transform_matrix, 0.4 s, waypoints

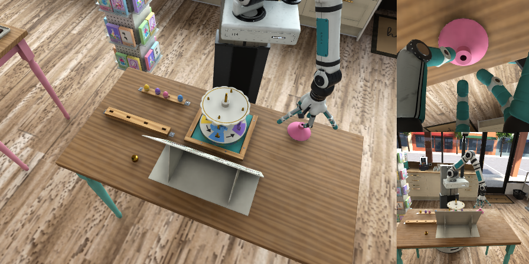R 435 282 94, 0 0 -100, -100 0 0, 42, tips 0 -29 146, 112 -36 129, 17 24 147, -17 23 146, -113 -37 129. Base. Camera 1189 -73 1061, -55 -7 -83, -13 99 -1
matrix: -0.004 -1.000 0.004 0.435 -1.000 0.004 0.001 0.282 -0.001 -0.004 -1.000 0.094; gripper: 0.042; thumb: 0.000 -0.029 0.146; index: 0.112 -0.036 0.129; middle: 0.017 0.024 0.147; ring: -0.017 0.023 0.146; little: -0.113 -0.037 0.129
base: 0.000 0.000 0.000

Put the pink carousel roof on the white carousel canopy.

matrix: -0.012 -1.000 -0.006 0.433 -1.000 0.012 0.001 0.281 -0.001 0.006 -1.000 0.053; gripper: 0.022; thumb: 0.000 -0.018 0.146; index: 0.113 -0.037 0.130; middle: 0.010 0.014 0.147; ring: -0.010 0.014 0.147; little: -0.112 -0.036 0.129
